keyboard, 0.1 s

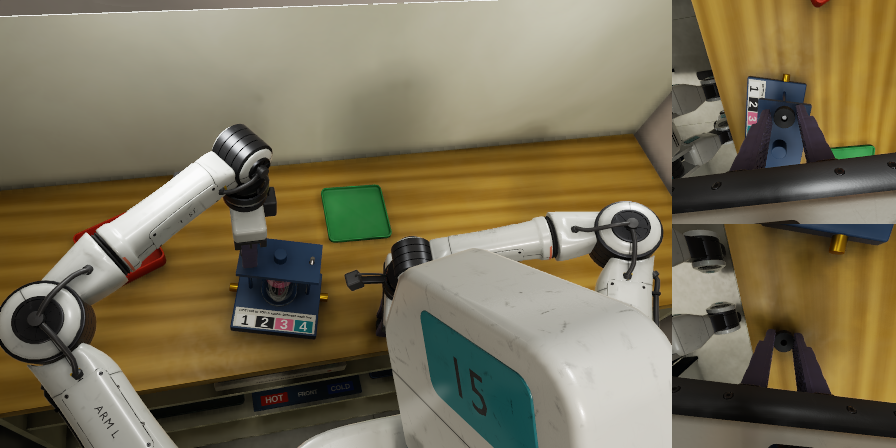R 198 973 385, 1 100 0, 8 0 100, 25. L -63 816 446, 0 100 0, -20 0 98, 35. Camera 990, 9 85 53, 99 -11 0

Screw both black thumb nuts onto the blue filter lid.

R> x25 L> q12
